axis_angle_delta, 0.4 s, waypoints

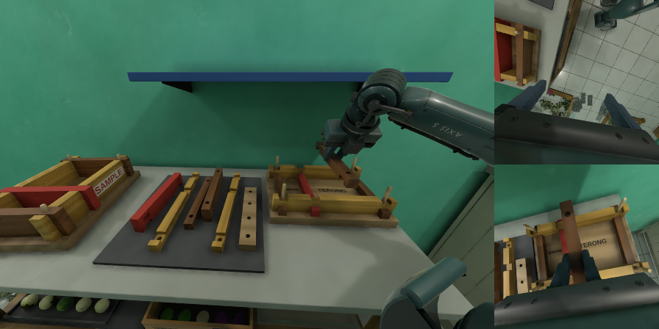R 427 -430 1031, 48 -23 -85, -43 -90 -1, 23. L 400 422 1156, 0 -1 -100, -94 34 0, 110. Base. Camera 113 -36 1239, 81 -34 -47, -39 -92 0

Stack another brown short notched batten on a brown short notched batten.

right position: -2.4 -5.3 -0.5; rotation: -0.73 0.40 -0.55 0.4; gripper: 0.0
left position: 0.0 0.0 0.0
base: 0.0 0.0 0.0
